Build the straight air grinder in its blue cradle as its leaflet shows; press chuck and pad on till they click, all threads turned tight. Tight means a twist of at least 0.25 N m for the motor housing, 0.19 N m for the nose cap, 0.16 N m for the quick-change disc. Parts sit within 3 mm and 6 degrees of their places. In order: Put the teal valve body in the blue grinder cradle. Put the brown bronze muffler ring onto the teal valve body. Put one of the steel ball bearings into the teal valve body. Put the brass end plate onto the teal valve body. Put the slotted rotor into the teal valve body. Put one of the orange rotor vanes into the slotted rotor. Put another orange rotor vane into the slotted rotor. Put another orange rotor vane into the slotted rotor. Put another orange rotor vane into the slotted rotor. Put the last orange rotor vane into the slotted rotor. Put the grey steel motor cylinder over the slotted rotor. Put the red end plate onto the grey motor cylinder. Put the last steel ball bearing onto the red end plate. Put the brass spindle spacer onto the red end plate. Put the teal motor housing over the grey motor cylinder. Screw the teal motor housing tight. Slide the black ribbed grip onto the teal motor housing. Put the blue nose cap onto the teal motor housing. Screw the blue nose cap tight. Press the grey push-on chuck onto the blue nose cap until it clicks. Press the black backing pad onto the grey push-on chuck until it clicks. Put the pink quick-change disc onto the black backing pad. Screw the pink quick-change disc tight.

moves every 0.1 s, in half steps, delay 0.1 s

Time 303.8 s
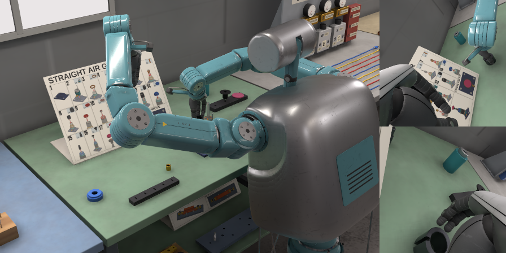C529 R505708646500600500531500595057t515511624i524582625m506583625e562651653 L456643585499600500492500400003t515466624i516440626m506456574e463640507

hold
hold
Rt500504500i500497500m500497500
Rt500509500i500491500m500492500
Rt500513500i500488500m500488500
Rt500502500i500499500m500499500
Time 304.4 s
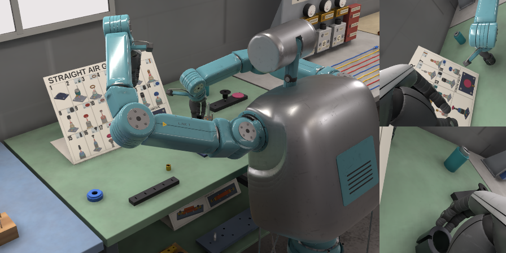C529 R505709646500600500531500595042t515518625i524574625m506576625e562652653 L456643585499600500492500400003t515466624i516440626m506456574e463640507

Rt500511498i499496500m500496499
Rt502523494i498490498m500491497
R500498500502498499500t503531491i498485497m499486496
R500486500502490499500t502528491m499487495
R501470498500476500500t502530491i498482496m500483495
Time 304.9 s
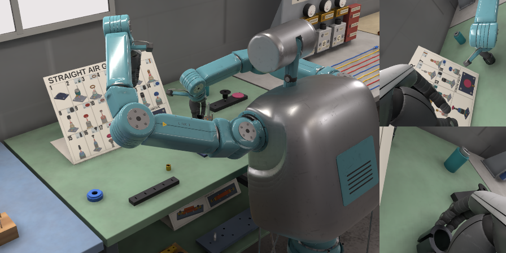C529 R505708646500600501529499596037t516523624i524574625m505575625e562651654 L456643585499600500492500400003t515466624i516440626m506456574e463640507

R503452489498446501500
R504440478500418500500e549434532
R507434469500400500500t502528491i498485496m500485495e563426536
R510432462499394498500t502525493i498487497m500487496e568444540
R508434458499394498500t502523494i499488498m500488497e565476545
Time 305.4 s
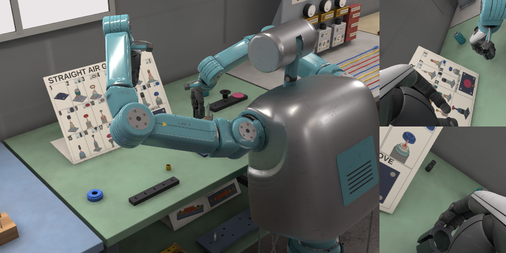C529 R506693640500600500458500591036t515522624i524573625m506574625e575637662 L456643584499600500492500400003t515466624i516440626m506456574e463640507

R508436458498394499500t502521495i499489498m500489497e564494546
R510436455498394501500t502520495e560502543
R510436455498392501500t502519495i498490498m500490497e552506535
R509440454498392501500t502518496i498491498
R507442454498392499500
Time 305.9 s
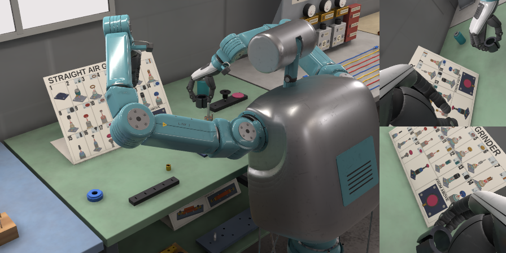C529 R509677629501600501401500517037t515522624i524573626m507574625e589637672 L456643585499600500492500400003t515466624i516440626m506456574e463640507

R507446454498394499500t501519496
R507448454498394499500t501520495i498490498
R507452454498394499500e463522486
R507456454498392499500e448512472
R508462456498392499500t502520495i499490498e434512459
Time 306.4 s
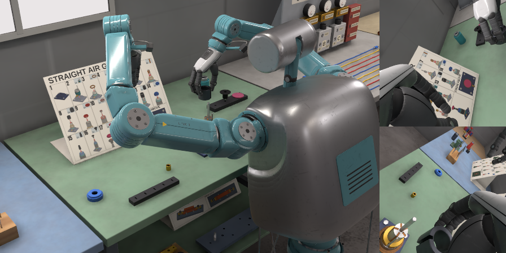C529 R511664617501600501430501428037t515521624i524573625m507574625e582643670 L456643585499600500492500400003t515466624i516440626m506456574e463640507

R508470458499392498500t502521495e424514445
R507482460499392498500e426498434
R506492465499396498500e441468428
R505508474499410498500e457458433
R502518485500432500500e473470450
